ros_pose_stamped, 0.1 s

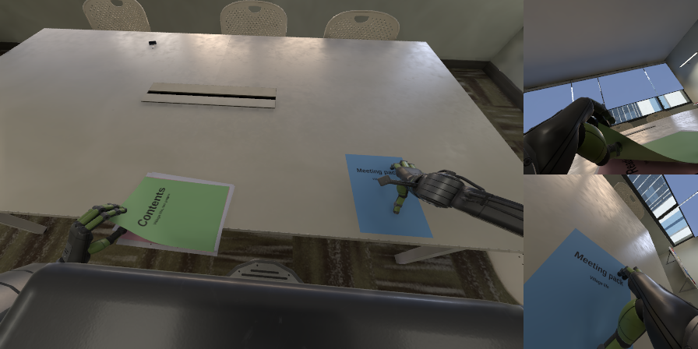R 424 -408 754, 0 -14 -99, 97 -22 3, 96, tips 15 -36 106, 21 129 107, 4 131 108, -13 131 104, -30 124 84. L 237 390 824, 78 -51 -36, -44 -3 -90, 33, tips 14 -23 124, 21 -72 126, 4 -69 125, -12 -70 122, -28 -72 109. Base. Head 5 58. Camera 88 6 1326, 54 4 -84, 8 -100 0
right_pose: {position: {x: 0.4240, y: -0.4083, z: 0.7541}, orientation: {x: 0.781, y: 0.621, z: -0.046, w: 0.055}}
right_gripper: {position: 0.0960}
right_thumb: {thumb_x: 0.0151, thumb_y: -0.0361, thumb_z: 0.1064}
right_index: {index_x: 0.0211, index_y: 0.1295, index_z: 0.1069}
right_middle: {middle_x: 0.0044, middle_y: 0.1306, middle_z: 0.1080}
right_ring: {ring_x: -0.0127, ring_y: 0.1308, ring_z: 0.1042}
right_little: {little_x: -0.0304, little_y: 0.1243, little_z: 0.0843}
left_pose: {position: {x: 0.2368, y: 0.3896, z: 0.8243}, orientation: {x: -0.486, y: 0.666, z: -0.530, w: 0.199}}
left_gripper: {position: 0.0327}
left_thumb: {thumb_x: 0.0143, thumb_y: -0.0232, thumb_z: 0.1242}
left_index: {index_x: 0.0211, index_y: -0.0725, index_z: 0.1258}
left_middle: {middle_x: 0.0040, middle_y: -0.0692, middle_z: 0.1250}
left_ring: {ring_x: -0.0125, ring_y: -0.0697, ring_z: 0.1220}
left_little: {little_x: -0.0277, little_y: -0.0720, little_z: 0.1095}
base: {forward: 0.0000, left: 0.0000, turn_left: 0.000}
head: {pan: 0.080, tilt: 1.005}

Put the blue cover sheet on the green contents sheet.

right_pose: {position: {x: 0.4242, y: -0.4072, z: 0.7420}, orientation: {x: 0.781, y: 0.620, z: -0.045, w: 0.055}}
right_thumb: {thumb_x: 0.0157, thumb_y: -0.0360, thumb_z: 0.1059}
right_index: {index_x: 0.0211, index_y: 0.1289, index_z: 0.1072}
right_middle: {middle_x: 0.0041, middle_y: 0.1300, middle_z: 0.1081}
right_little: {little_x: -0.0305, little_y: 0.1252, little_z: 0.0830}
left_pose: {position: {x: 0.2369, y: 0.3895, z: 0.8243}, orientation: {x: -0.487, y: 0.666, z: -0.529, w: 0.198}}
left_gripper: {position: 0.0326}
left_thumb: {thumb_x: 0.0153, thumb_y: -0.0232, thumb_z: 0.1242}
left_index: {index_x: 0.0211, index_y: -0.0705, index_z: 0.1248}
left_middle: {middle_x: 0.0041, middle_y: -0.0700, middle_z: 0.1249}
left_ring: {ring_x: -0.0125, ring_y: -0.0704, ring_z: 0.1220}
left_little: {little_x: -0.0277, little_y: -0.0729, little_z: 0.1095}
base: {forward: 0.0001, left: 0.0000, turn_left: 0.000}
head: {pan: 0.079, tilt: 1.003}
